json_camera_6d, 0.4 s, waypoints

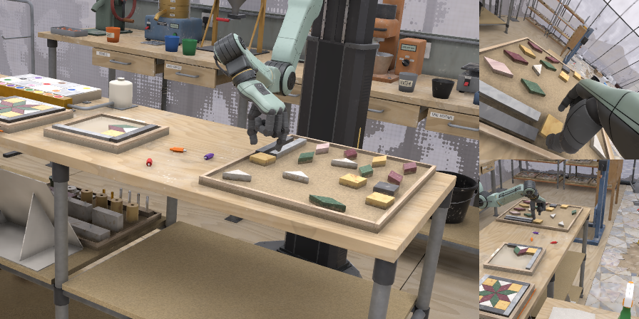R 71 -48 1689, -6 95 30, 80 22 -56, 37, tips 19 17 149, 19 95 150, 8 52 89, -13 49 79. Base. Camera 535, 8 -95 -31
{"arm": {"position": [0.071, -0.048, 1.689], "rotation": [0.596, -0.204, 0.777, 0.801, 0.222, -0.556], "gripper": 0.037, "thumb": [0.019, 0.017, 0.149], "index": [0.019, 0.095, 0.150], "middle": [0.008, 0.052, 0.089], "ring": [-0.013, 0.049, 0.079]}, "base": [0.000, 0.000, 0.000]}

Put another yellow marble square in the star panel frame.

{"arm": {"position": [0.071, -0.016, 1.697], "rotation": [0.596, -0.204, 0.777, 0.801, 0.221, -0.556], "gripper": 0.037, "thumb": [0.019, 0.017, 0.149], "index": [0.019, 0.094, 0.150], "middle": [0.008, 0.053, 0.089], "ring": [-0.013, 0.049, 0.079]}, "base": [0.000, 0.000, -0.001]}
